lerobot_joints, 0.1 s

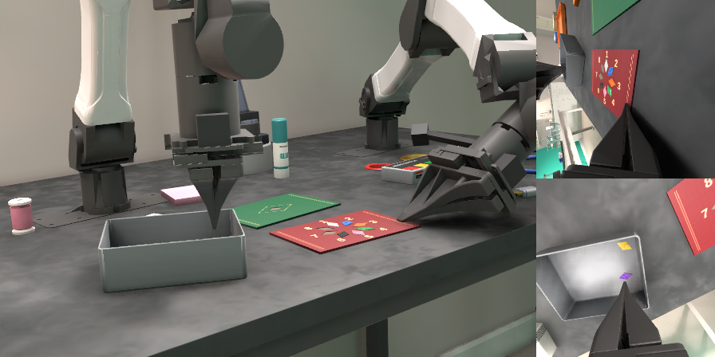R joints -10 21 96 62 91 22, 383 -341 53, 3 -2 -100, 52 85 0, 0. L joints 31 63 52 46 37 24, 430 -91 11, -23 -79 -57, 17 55 -82, 0. Camera 947 -734 236, -75 62 -21, 65 76 -5
{"right_j1.pos": -9.6, "right_j2.pos": 20.6, "right_j3.pos": 95.5, "right_j4.pos": 62.1, "right_j5.pos": 91.0, "right_j6.pos": 21.7, "right_grip.pos": 0, "left_j1.pos": 30.7, "left_j2.pos": 62.5, "left_j3.pos": 52.5, "left_j4.pos": 45.5, "left_j5.pos": 37.3, "left_j6.pos": 23.7, "left_grip.pos": 0}

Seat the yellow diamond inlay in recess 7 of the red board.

{"right_j1.pos": -9.7, "right_j2.pos": 20.4, "right_j3.pos": 96.1, "right_j4.pos": 61.9, "right_j5.pos": 91.0, "right_j6.pos": 24.4, "right_grip.pos": 0, "left_j1.pos": 30.7, "left_j2.pos": 62.5, "left_j3.pos": 52.5, "left_j4.pos": 45.5, "left_j5.pos": 37.3, "left_j6.pos": 23.7, "left_grip.pos": 0}
